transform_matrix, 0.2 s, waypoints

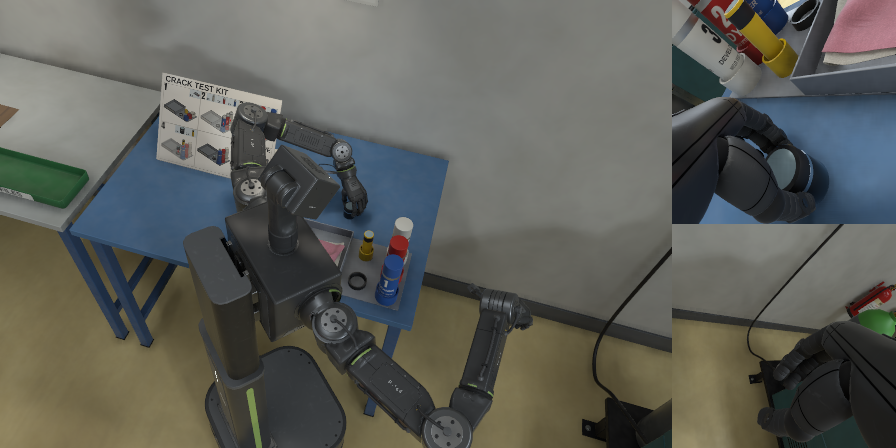R 480 -347 213, 1 0 -100, 100 0 1, 27, tips 13 20 104, 17 59 105, 3 59 105, -10 59 102, -23 61 92. L 423 266 35, 0 0 -100, -6 100 0, 38, tips 13 -12 105, 17 -62 106, 3 -63 105, -10 -57 102, -23 -60 92. Base. Camera -258 -655 1356, 36 52 -78, 86 -50 6
right matrix: 0.005 1.000 0.005 0.480 1.000 -0.005 0.000 -0.347 0.000 0.005 -1.000 0.213; gripper: 0.027; thumb: 0.013 0.020 0.104; index: 0.017 0.059 0.105; middle: 0.003 0.059 0.105; ring: -0.010 0.059 0.102; little: -0.023 0.061 0.092
left matrix: -0.998 -0.065 -0.001 0.423 -0.065 0.998 0.002 0.266 0.001 0.002 -1.000 0.035; gripper: 0.038; thumb: 0.013 -0.012 0.105; index: 0.017 -0.062 0.106; middle: 0.003 -0.063 0.105; ring: -0.010 -0.057 0.102; little: -0.023 -0.060 0.092
base: 0.000 0.000 0.000

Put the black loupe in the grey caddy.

right matrix: 0.004 1.000 0.006 0.480 1.000 -0.004 0.001 -0.347 0.001 0.006 -1.000 0.213
left matrix: -0.998 -0.065 -0.001 0.423 -0.065 0.998 0.001 0.266 0.001 0.002 -1.000 0.044; gripper: 0.022; thumb: 0.013 -0.023 0.103; index: 0.017 -0.059 0.105; middle: 0.003 -0.060 0.105; little: -0.023 -0.058 0.092
